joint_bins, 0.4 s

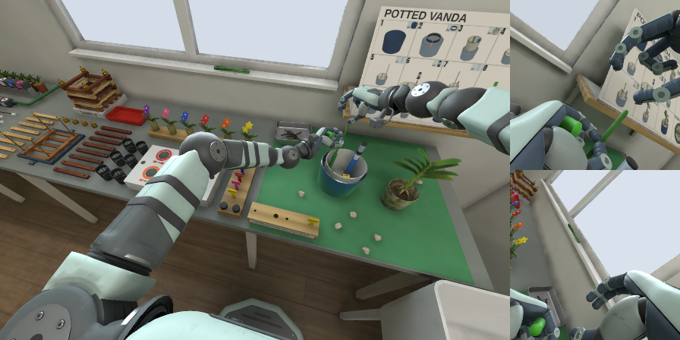R joints 130 23 30 77 -5 -17 -46, 677 -114 1084, 26 25 -93, 74 57 36, 34, tips 13 16 104, 19 63 105, 5 63 105, -8 34 55. L joints 94 -2 33 58 -35 23 33, 669 -135 999, 14 -99 -4, -99 -14 0, 0, tips 14 -31 90, 16 -44 92, 6 -38 53, -9 -36 47. Torso joints 719. Base. Head 15 51. Camera 129 18 1445, 60 16 -78, 25 -97 0

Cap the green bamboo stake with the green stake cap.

111 136 132 113 92 113 102 108 128 128 128 128 128 128 128 128 128 128 128 128 128 128 128 128 128 128 128 1 128 128 128 128 128 128 128 128 128 128 128 128 128 128 128 128 128 128
